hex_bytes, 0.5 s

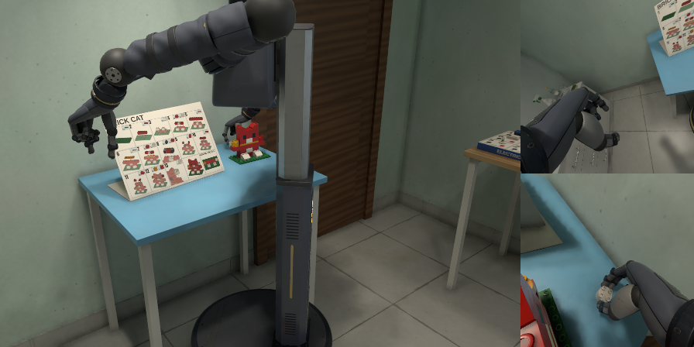R -133 685 1997, -8 98 -19, -93 0 37, 25, tips 15 26 124, 24 65 125, 6 66 125, -10 42 56, -22 42 51. L -361 349 968, 0 100 0, 88 0 -48, 31, tips 15 -15 124, 15 -78 125, 6 -43 74, -10 -40 66, -21 -40 59. Base. Camera 722, 0 39 92, 100 1 0

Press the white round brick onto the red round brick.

7FA7FD82D800800800E36800800800800800800800800800800800800800800800800800800800800800ADE800800800800800800800800800800800800800800800800800800
